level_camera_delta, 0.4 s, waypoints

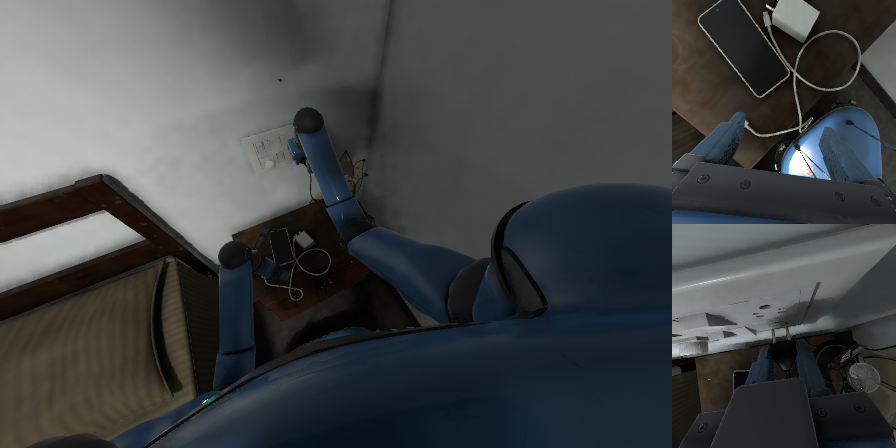R -118 534 626, -22 87 43, 89 0 45, 32. L -211 723 289, 17 96 22, 88 -5 -47, 94. Base. Camera 1426, 0 84 55, 100 0 0

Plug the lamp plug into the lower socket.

R493500512500500500488 L500500500 B500500500
